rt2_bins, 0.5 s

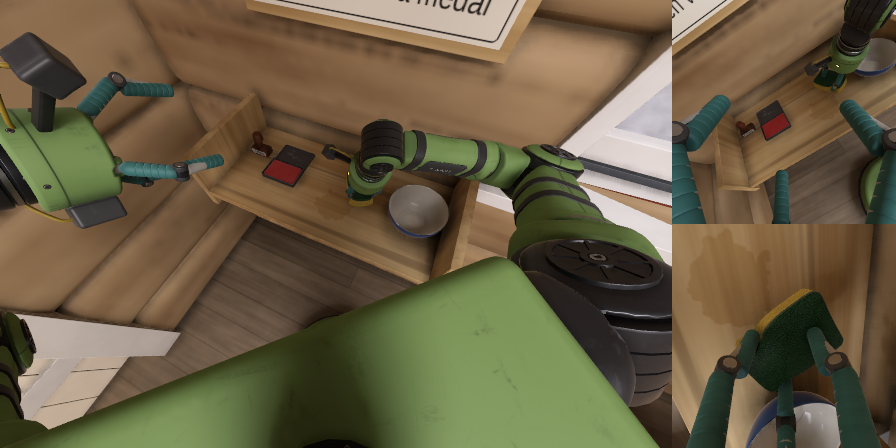R 429 -207 80, 36 -10 -93, 89 -28 37, 51. L 395 69 340, 48 -76 -45, -83 -55 5, 102. Camera 112 -23 546, 45 -17 -88, -34 -94 0

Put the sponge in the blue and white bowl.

0 115 113 143 129 130 61 130 128 128 128 128 128 128 0
